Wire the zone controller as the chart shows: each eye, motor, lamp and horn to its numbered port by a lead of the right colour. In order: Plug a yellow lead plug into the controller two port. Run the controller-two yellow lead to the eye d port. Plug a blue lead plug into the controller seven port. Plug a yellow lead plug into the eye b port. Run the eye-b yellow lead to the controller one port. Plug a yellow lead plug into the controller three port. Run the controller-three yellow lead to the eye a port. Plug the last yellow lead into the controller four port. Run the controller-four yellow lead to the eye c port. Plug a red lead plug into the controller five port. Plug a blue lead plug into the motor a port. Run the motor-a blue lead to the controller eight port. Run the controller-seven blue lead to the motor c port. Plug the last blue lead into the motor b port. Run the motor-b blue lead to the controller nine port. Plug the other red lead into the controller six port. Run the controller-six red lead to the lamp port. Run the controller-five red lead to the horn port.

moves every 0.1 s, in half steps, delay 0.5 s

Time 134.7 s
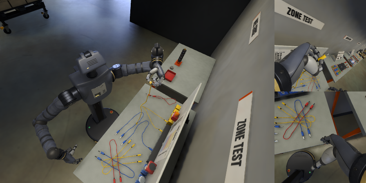C555 R409794293524577559540548422096t515488623i521606624m504606625r487607622l472604602e333760341 L530635357441537428423500564001t520465606i518444608m507455563r490457556l478458551e555687449

L537508590503468500500t500494497i501507496
L537508590503470500500t501492496i502508495e486514563
L535508589501470499500t501491496i502509495e483512560
L537510590503468500500t501492497i502508496
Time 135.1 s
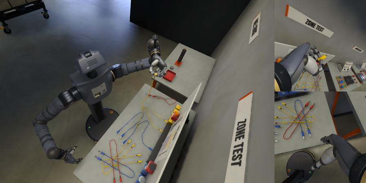C555 R409793294524577559540548422096t515488623i521606624m504606625r487607622l472604602e333760341 L537633371460535415409500542001t520465606i518443608m507455563r490457556l478458551e553685459

L538510589503468500500t500491496i501509495
L538508589503468500500t500490495i501510494
L536508588503468500500t501489495i502511493
L535510586503468500500t501489494i502512493
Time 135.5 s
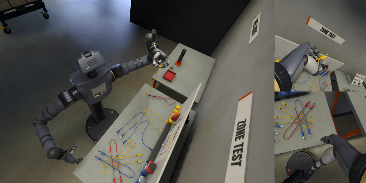C555 R409793294524577559540548422096t515488623i521606624m504606625r487607622l472604602e333760341 L546635390481536409402500521001t519465606i519444608m507455563r490457556l478458551e551688473

L533516582503470500500
L528528567504476501500i498513492
L522540550506482503500t503490495i495510493
L514546529507488501500t504491496i496509494
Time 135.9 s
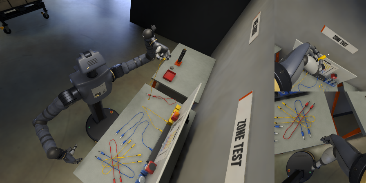C555 R409793294524577559540548422096t515488623i521606624m504606625r487607622l472604602e333760341 L555637409503537407400500497001t519465606i518444608m507455563r490457556l478458551e548691483

L506546514507494501500t502495497i498506496
L502534504
L500522500504500501500t501494497
L500514500i500505497
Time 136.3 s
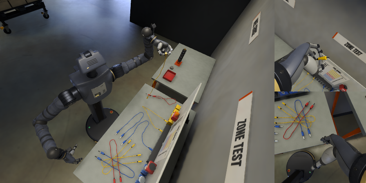C555 R409793294524577559540548422096t515488623i521606624m504606625r487607622l472604602e333760341 L562641425521539410403500477000t517465607i523445608m507455563r490457556l478458551e545696490

L500512500
L500510500501500501500
L500508500
L500508500
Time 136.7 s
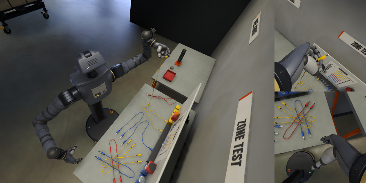C555 R409793294524577559540548422096t515488623i521606624m504606625r487607622l472604602e333760341 L564650429524542413404500473001t519466607i519444608m507455563r490457556l478458551e542702496

L500508500
L499508501503500500500
L499510501
L501518499503500500500
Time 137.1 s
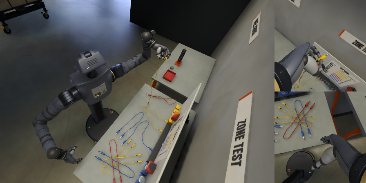C555 R409793294524577559540548422096t515488623i521606624m504606625r487607622l472604602e333760341 L564652428524544413404500473001t519466607i519444608m507455563r490457556l478458551e541703498

L504528496504500501500
L512544492506502503500
L523562486509504502500
L534582477511506502500
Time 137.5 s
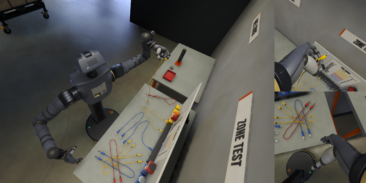C555 R409793294524577559540548422096t515488623i521606624m504606625r487607622l472604602e333760341 L564654429524545414404500473001t519466607i519444608m507455563r490457556l478458551e540704499

L541588473510506504500e467528533
L529560483507504504500t500492497i501507496e481518518
L511522494t501491496i502508495
Lt501490495i502509494
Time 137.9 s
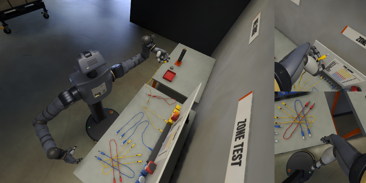C555 R409793294524577559540548422096t515488623i521606624m504606625r487607622l472604602e333760341 L566662427523548415403500474001t519466607i519444608m507455563r490457556l478458551e537707502

Lt500494497i501506496
Lt500495498i501506497
hold
L514524491503502500500
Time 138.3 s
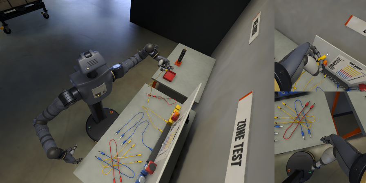C555 R410793294524577559540548422096t515488623i521606624m504606625r487607622l472604602e333761341 L572677423519554418403500478001t519466607i519444608m507455563r490457556l478458551e531713509

L536566476510504501500
L551598465514506502500
Re501500501 L555608464514508502500t500494497i501506496e488508510
L551612468514504505500t500493497i501507496
